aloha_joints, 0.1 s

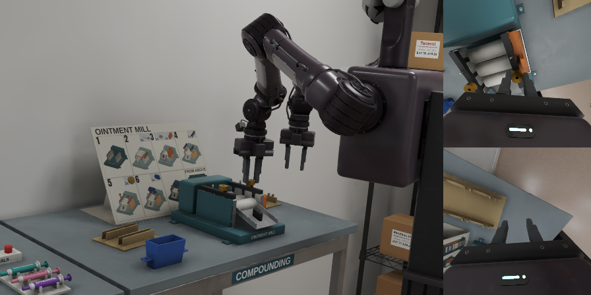R joints 125 62 -132 104 -76 12 18, 460 -359 151, 0 0 -100, -95 -32 0, 40. L joints 121 -9 -127 86 -49 33 -26, 464 -76 147, 0 0 -100, -55 -84 0, 24. Torso joints 803. Base. Camera -428 1528 549, 52 -84 -17, -84 -54 8
[2.120, -0.163, -2.224, 1.506, -0.848, 0.580, -0.447, 0.22, 2.175, 1.089, -2.304, 1.811, -1.322, 0.211, 0.322, 0.36, 0.803, 0.000, 0.000, 0.000]

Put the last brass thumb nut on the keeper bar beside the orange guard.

[2.123, -0.166, -2.230, 1.510, -0.838, 0.581, -0.954, 0.16, 2.176, 1.089, -2.304, 1.811, -1.324, 0.212, 0.323, 0.36, 0.802, 0.000, 0.000, 0.000]
